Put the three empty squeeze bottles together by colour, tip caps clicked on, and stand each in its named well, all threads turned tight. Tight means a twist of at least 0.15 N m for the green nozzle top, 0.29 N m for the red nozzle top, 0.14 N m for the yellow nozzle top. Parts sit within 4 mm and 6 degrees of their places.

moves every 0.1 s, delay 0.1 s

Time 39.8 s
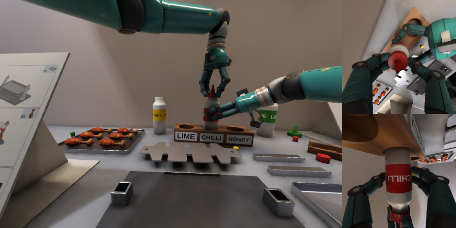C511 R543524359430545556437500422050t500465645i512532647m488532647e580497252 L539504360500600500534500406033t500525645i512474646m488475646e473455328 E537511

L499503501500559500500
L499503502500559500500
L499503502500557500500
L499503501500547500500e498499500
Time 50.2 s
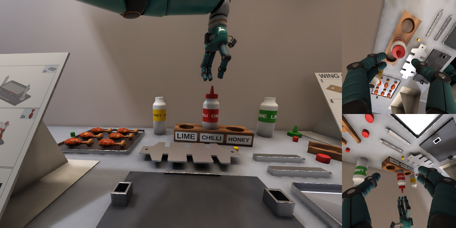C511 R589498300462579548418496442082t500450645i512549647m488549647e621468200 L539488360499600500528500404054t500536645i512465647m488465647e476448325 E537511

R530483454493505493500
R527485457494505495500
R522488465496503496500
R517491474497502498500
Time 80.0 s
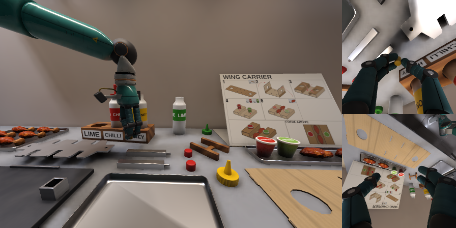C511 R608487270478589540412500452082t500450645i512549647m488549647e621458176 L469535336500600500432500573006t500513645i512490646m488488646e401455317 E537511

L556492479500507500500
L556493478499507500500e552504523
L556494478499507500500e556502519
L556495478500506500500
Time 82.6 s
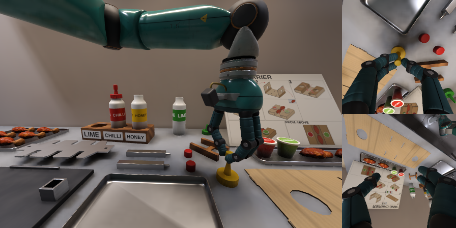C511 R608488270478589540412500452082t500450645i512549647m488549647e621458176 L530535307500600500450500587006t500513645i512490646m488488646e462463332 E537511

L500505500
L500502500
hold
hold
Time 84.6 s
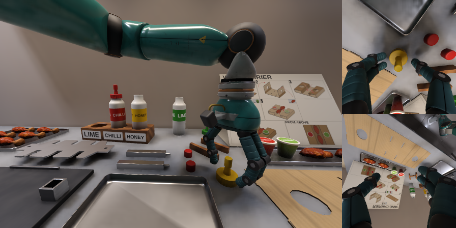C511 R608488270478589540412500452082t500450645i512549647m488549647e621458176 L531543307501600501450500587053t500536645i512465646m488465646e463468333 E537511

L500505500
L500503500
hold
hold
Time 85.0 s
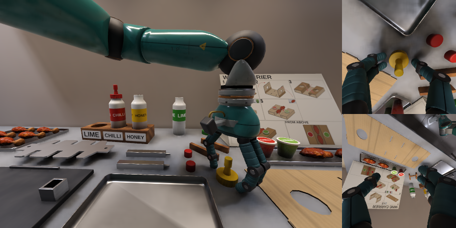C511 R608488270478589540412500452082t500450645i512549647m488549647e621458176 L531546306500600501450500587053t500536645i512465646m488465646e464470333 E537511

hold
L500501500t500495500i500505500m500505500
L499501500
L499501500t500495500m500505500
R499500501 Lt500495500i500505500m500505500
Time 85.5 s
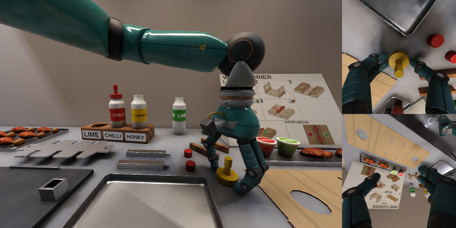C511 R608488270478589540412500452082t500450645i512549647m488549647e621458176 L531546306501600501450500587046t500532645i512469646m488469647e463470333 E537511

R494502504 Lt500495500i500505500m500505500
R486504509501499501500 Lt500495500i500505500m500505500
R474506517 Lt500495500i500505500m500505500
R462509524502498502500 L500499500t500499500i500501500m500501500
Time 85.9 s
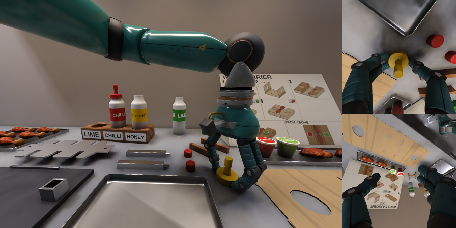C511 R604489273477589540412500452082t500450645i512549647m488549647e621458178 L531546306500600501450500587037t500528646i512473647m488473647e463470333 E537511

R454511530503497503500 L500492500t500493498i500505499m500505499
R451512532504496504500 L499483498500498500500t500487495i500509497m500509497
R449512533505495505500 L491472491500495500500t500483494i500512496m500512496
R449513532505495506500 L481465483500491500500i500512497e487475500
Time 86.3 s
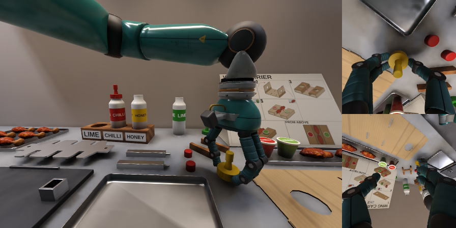C511 R583494286471586543415498447082t500450645i512549647m488549647e622462190 L530541306501600501449500586035t500526645i512474646m488474646e463468333 E537511

R450512532506495506500 L471462478500488500500i500513497m500513497
R453511531506495506500 L465465477499486501500
R463508524505496505500e493509526 L470474485499488501500
R475507516504497503500 L478483493500491501500
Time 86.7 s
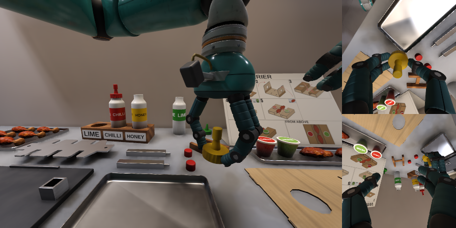C511 R562498300461579547420495440082t500450645i512549647m488549647e619468207 L518525297501600500434500575034t500526645i512474646m488475646e455457333 E537511

R482505512503498502500 L484487497500493500500
R484506511502498503500 L485487497499493500500e484481495
R482504512503498503500 L484487498500494501500e485460488
R474506517504497503500e498504507 L476481503500490501500e474444478
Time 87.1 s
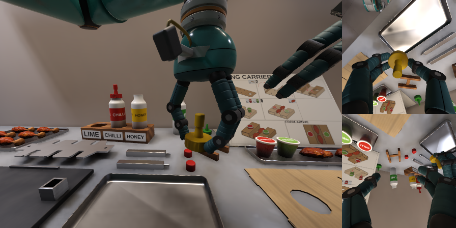C511 R554501305456576548422495437082t500450645i512549647m488549647e617471214 L510520295500600500426500567034t500526645i512474646m488475646e447451331 E537511

R461510525506496505500e486515529 L466472509500484500500e455447472
R452511531507495506500 L460468517500482500500e442469475
R449515533507494506500 L459471525499482500500e440496481
R451511534508495506500 L462472533499482500500e443510484
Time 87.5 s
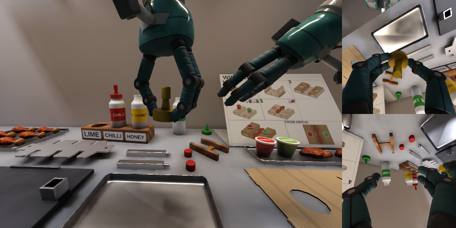C511 R536505316447568551427495432082t500450645i512549647m488549647e611477226 L496508300500600500413500549034t500526645i512474646m488475646e430432321 E537511

R450513533508495506500 L464475539500483501500e451515486
R450512532508495506500 L467478544500484501500
R451511532507496506500 L471481548501485501500
R450514533506497506500 L474486552501485501500
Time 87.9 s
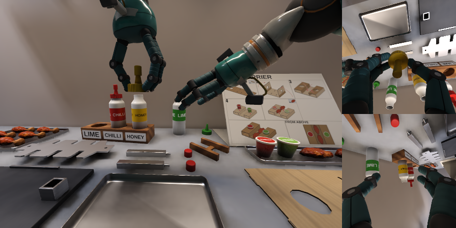C511 R515510331438557553433497426082t500450645i512549647m488549647e599486240 L481498317501600499403501526034t500526645i512474646m488475647e408437315 E537511

R450513533507497505500 L478489555501486501500
R452512531506497504500 L483495557500487501500
R455512529505498503500 L487499559500488500500
R462509525503499502500 L491503558501490500500
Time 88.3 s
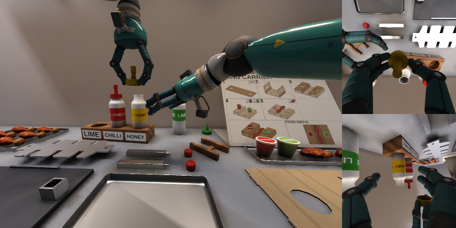C511 R493515344431548554437499422082t500450645i512549647m488549647e580494252 L472494341500600499400500506034t500526645i512474646m488475647e403442313 E537511

R471507520502499502500 L494506555501492500500e517495509
R481504514 L497507546501495500500
R488503509501500501500 L499506535501496500500
R493502505 L500506524
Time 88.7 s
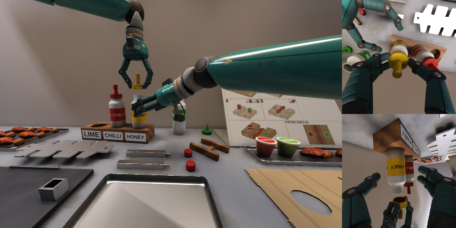C511 R482518352429545555439500421082t500450645i512549647m488549647e565496258 L468497362500600499400500495034t500526645i512474646m488475647e409441317 E537511

R496501503 L500504516501499501500
L500502509
R500500500 L500501504501500500500
L500500502
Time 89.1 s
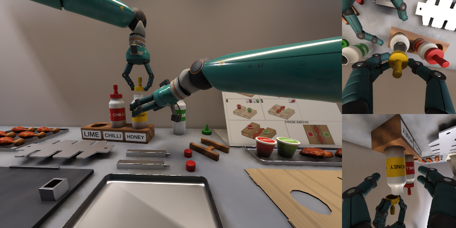C511 R480519353429545555439500421082t500450645i512549647m488549647e562496259 L468498368500600499400500493034t500526645i512474646m488475647e413441319 E537511

L500500501
hold
hold
hold
R498502505t500507500i500496500m500496500 L500501494
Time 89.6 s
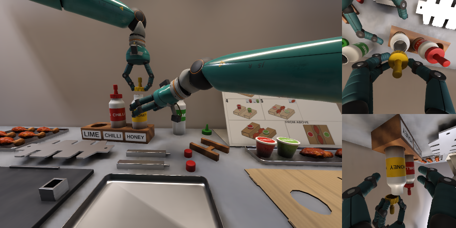C511 R480519353429545555439500421082t500450645i512549647m488549647e562496259 L468498369500600500400500493034t500526645i512474646m488475647e413441319 E537511

R495505511 L500503489
R488509515501500500500i500496500m500496500 L499505486
R483511516t500502500i500496500m500495500 L499508486
R484510513i500496500 L499509491
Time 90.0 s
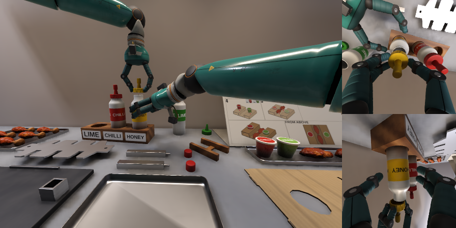C511 R477522358429544555439500421072t500456645i512545647m488545647e555497260 L468500364500600500400500493034t500526645i512474646m488475647e410441318 E537511

R489507509t500504500i500495500m500495500 L499509497
R494505505i500495500m500495500 L500507500
R497503503t500505500i500495500m500495500 L501504500
Rt500505500i500495500m500495500
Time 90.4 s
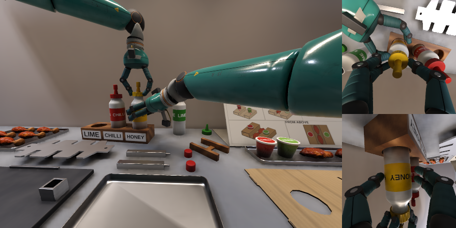C511 R472524361429544555439500421064t500460645i512540647m488540647e545496261 L468503363500600500400500493034t500526645i512474646m488475647e409442318 E537511

R499500500t500505500i500495500m500495500
Rt500505500i500495500m500495500
Rt500499500i500495500m500495500
Rt500499500i500495500m500495500
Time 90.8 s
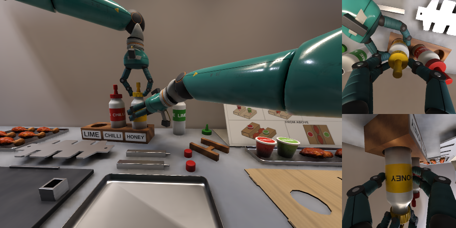C511 R472524362429544555438500421055t500463646i512535647m488534647e544496261 L468504362500600500400500493034t500526645i512474646m488475647e409442318 E537511

Rt500503499i500498499m500498499
Rt500512499i500495499m500495499
Rt500518497i500491498m500491498
Rt500519496i500488498m500488498
Rt500518496i500486497m500486497
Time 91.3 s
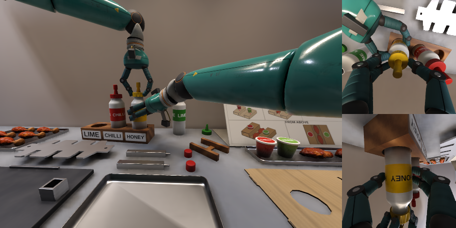C511 R472524362430544555438501421052t500465645i512533647m488533647e544496261 L468504363500600500400500493034t500526645i512474646m488475647e409442318 E537511

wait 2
L500501501
L500502501500502500500
L500503500500514500500
L500503500500528500500
L500503501500543501500
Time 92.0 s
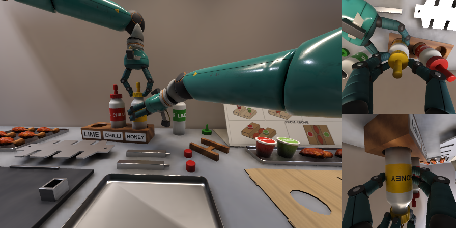C511 R472525362430544555438500421051t500465645i512533646m488533646e544496261 L468504363500600500400500507034t500526645i512474646m488475646e409443318 E537511

L500503502500553501500e501500500
L500503501500557500500
L501503501500558500500
L501503501501558500500
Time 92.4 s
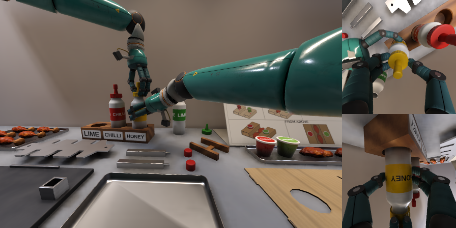C511 R472524362430544556438500421051t500465645i512533646m488532646e544496262 L468503363500600499433501574034t500526645i512474646m488475646e409443318 E537511

L501503501501558500500e501500501
L501503501501558500500
L501503501501558500500
L501503501501558501500
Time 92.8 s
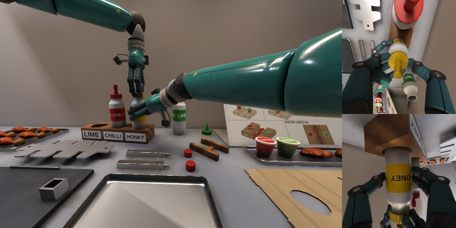C511 R472525362430544556438501421051t500465645i512533646m488532646e544496261 L469504363500600500511500599034t500526645i512474646m488475646e409444318 E537511

L501503500501557500500
L501503500501558500500e500500500
L501503500501558500500
L501503500501558500500
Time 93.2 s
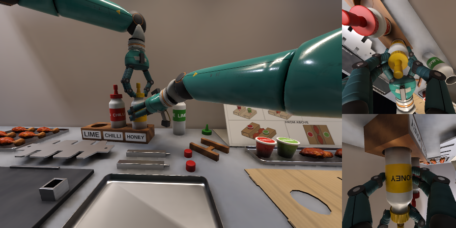C511 R472525362430544556438501421051t500465645i512533646m488532646e544496261 L469504363499600500582501558034t500526645i512474646m488475646e409445319 E537511

L500503499500558499500
L500503499500558499500e498501499
L500503500500558499500
L500503500500558499500
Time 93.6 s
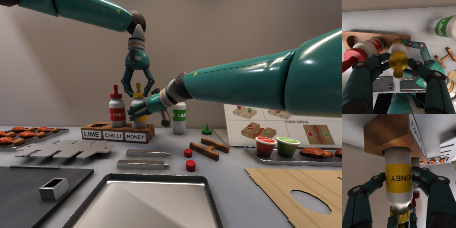C511 R472524362430544555438500421051t500465645i512533646m488532646e544496261 L469504362499600500597501477034t500526645i512474646m488475646e409445319 E537511

L500503500500558499500
L500503499500558499500
L499503499500558500500e497500498
L499503500500558500500
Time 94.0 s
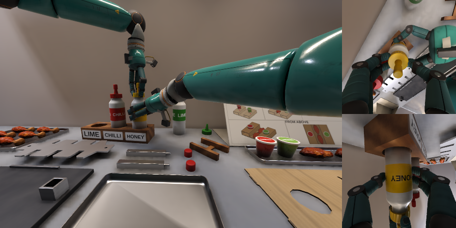C511 R472524362430544555438500421051t500465645i512533646m488532646e544496262 L468504362500600500547500412034t500526645i512474646m488475646e408446319 E537511

L500503501500558500500
L499503501500558500500
L499503501499557500500e500500500
L499503501499547500500
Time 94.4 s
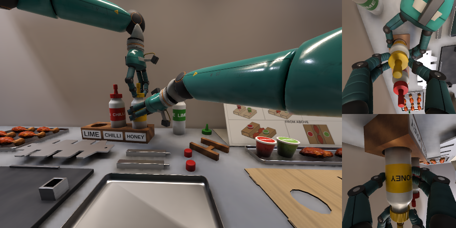C511 R472524362430544555438501421051t500465645i512533646m488532646e544496262 L468504362500600501465500406034t500526645i512474646m488475646e408446319 E537511

L500503500500534500500
L500503500500518500500
L500503500500507500500
hold
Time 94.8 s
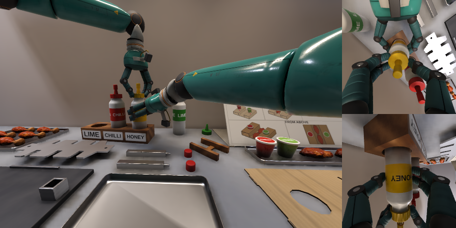C511 R472524362430544555438501421051t500465645i512533646m488532646e544496261 L468505362500600500431500428034t500526645i512474646m488475646e408447319 E537511

hold
L500502500t500489497i500510497m500510497
Lt500496499i500503499m500503499
Lt500501500i500499500m500499500
L500502500499497500500t500502500i500498500m500498500
L500502500499485500500t500503500i500497500m500497500
L501502500500471500500t500504500i500496500m500496500
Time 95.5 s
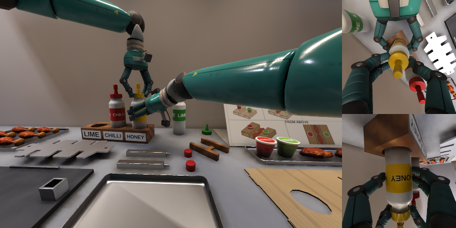C511 R472524362430544555438501421051t500465645i512533646m488532646e544496261 L468505362500600500431500427037t500528645i512473646m488474646e408447319 E537511

L501501499500457500500i500496500m500496500
L501500499500447500500e500498499
L501500499500441500500m500498500
L502500500500441500500t500501500
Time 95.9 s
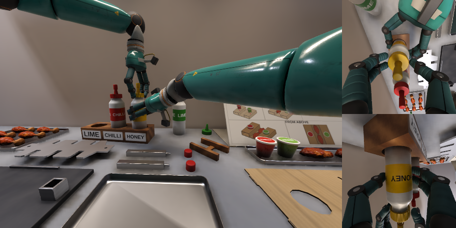C511 R472524362429544555438501421051t500465645i512533646m488532646e544496261 L468505362500600500483500401045t500531645i512469646m488470646e408446319 E537511

L501500500500441500500m500499500e502497500
L501500500500441500500
L501500500500440500500
L501501501500441500500
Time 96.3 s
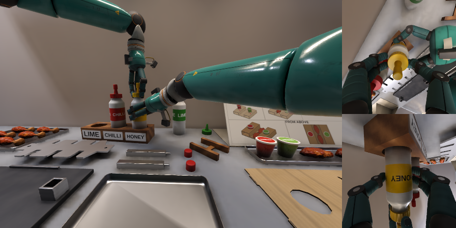C511 R472524362430544555438501421051t500465645i512533646m488532646e544496261 L469505362500600500565500424047t500532645i512468646m488469646e408445319 E537511

L501500501500441500500e501497499
L501500501500441500500
L501499501500442500500
L500500501500441500500
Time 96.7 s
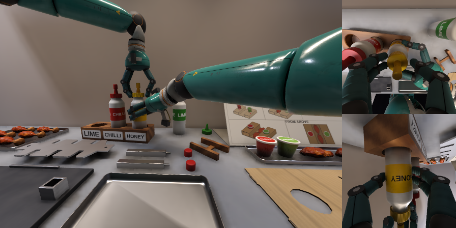C511 R472524362429544555438500421051t500465645i512533646m488532646e544496262 L469505362500600500600500501047t500532645i512468646m488468646e409444319 E537511

L499501501500440500500
L499500501500440500500e501496499
L499500501500441500500
L500500501500441500500
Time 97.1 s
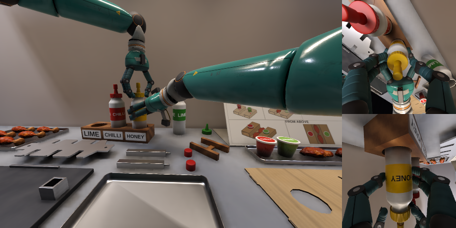C511 R472524362430544555438501421051t500465645i512533646m488532646e544496262 L469505363500600500563500578047t500532645i512468646m488468646e409444319 E537511

L499501501500441500500
L499500501500441500500
R500500500 L498500500500441500500e500496498
L498500499500443500500
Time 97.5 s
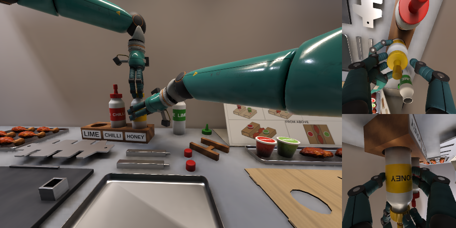C511 R472524362429544555438501421051t500465645i512533646m488532646e544496261 L469505363500600500481500598047t500532645i512468646m488468646e409444319 E537511

L499499499500453499500
L499500500500465499500
L500500500500481500500
hold
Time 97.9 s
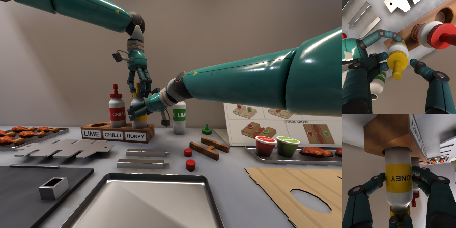C511 R472524362429544555438501421051t500465645i512533646m488532646e544496262 L468505363500600500422500563047t500532645i512468646m488468646e409443318 E537511

hold
L500500500
Lt500497500i500504500m500504500
Lt500496500m500505500
Li500504500
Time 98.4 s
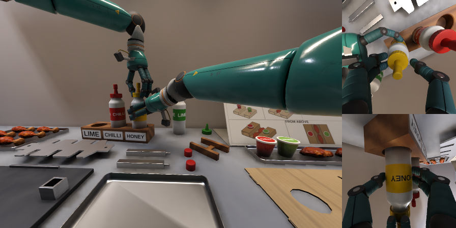C511 R472524362429544555438501421051t500465645i512533646m488532646e544496262 L468505363500600500419500559046t500532645i512469646m488469646e409443318 E537511

Lt500496500i500504500m500505500
Lt500496500i500504500m500505500
Li500499500
Lt500498500i500502500m500502500
Lt500492498i500507498m500506498
Lt500486496i500512497m500511497
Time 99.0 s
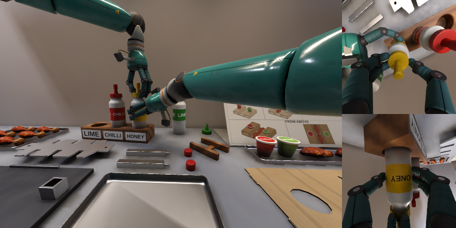C511 R472524362429544555438501421051t500465645i512533646m488532646e544496262 L468505363500600500419500559036t500527645i512473646m488475647e409443318 E537511

Lt500485495i500513497m500512496
L500500500500502500500t500484495i500513497m500513496
L500500500500515500500i500513497
L500500500500530500500
L501500501500544500500
